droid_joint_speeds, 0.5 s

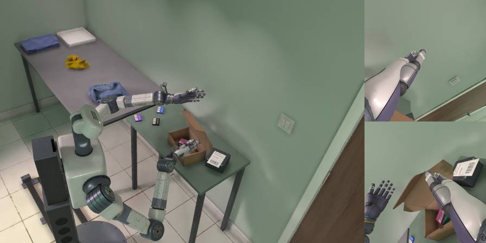R joints 37 15 -40 114 11 -45 124, 590 71 1014, 29 95 6, 95 -28 -14, 29, tips 55 104 74, 27 143 97, 4 153 102, -18 145 97, -40 123 85. L joints 74 52 -58 91 51 -19 116, 727 200 1154, 45 -89 3, -89 -46 -5, 28, tips 55 -104 74, 27 -143 97, 4 -150 106, -18 -145 98, -40 -123 85. Torso joints 574. Base. Camera -37 -1092 2242, 36 68 -64, 91 -40 9

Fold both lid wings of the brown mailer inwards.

[0.04, 0.32, 0.21, 0.00, 0.17, 0.20, 0.02, 0.69, 0.000, 0.000, 0.000, 0.000, 0.000, 0.000, 0.000, 0.000, 0.000, 0.000, 0.000, 0.000, 0.000, 0.000, 0.000, -0.09, 0.05, -0.19, -0.35, 0.28, 0.54, -0.18, 0.71, 0.000, 0.000, 0.000, 0.000, 0.000, 0.000, 0.000, 0.000, 0.000, 0.000, 0.000, 0.000, 0.000, 0.000, 0.000, -0.001, 0.000, 0.000, 0.000]
